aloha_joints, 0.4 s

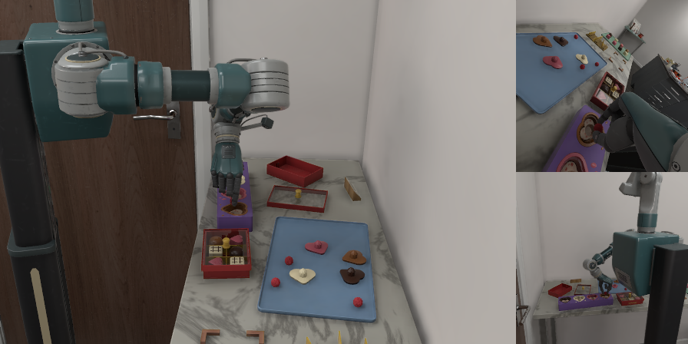R joints 89 7 -117 101 -85 100 17, 382 -8 74, 0 -1 -100, -22 -98 1, 6, tips 15 30 124, 16 60 126, 6 44 67, -10 41 59, -22 40 54. Torso joints 809. Base. Camera 97 -1210 716, 25 87 -42, 96 -27 1
[1.550, 0.114, -2.040, 1.764, -1.491, 1.739, 0.304, 0.07, 0.015, 0.030, 0.124, 0.016, 0.060, 0.126, 0.006, 0.044, 0.067, -0.010, 0.041, 0.059, -0.022, 0.040, 0.054, 0.809, 0.000, 0.000, 0.000]

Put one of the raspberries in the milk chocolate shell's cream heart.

[1.540, 0.116, -2.049, 1.757, -1.503, 1.731, 0.299, 0.00, 0.016, 0.038, 0.123, 0.016, 0.052, 0.124, 0.006, 0.044, 0.066, -0.010, 0.041, 0.059, -0.021, 0.040, 0.054, 0.809, 0.000, 0.000, 0.000]
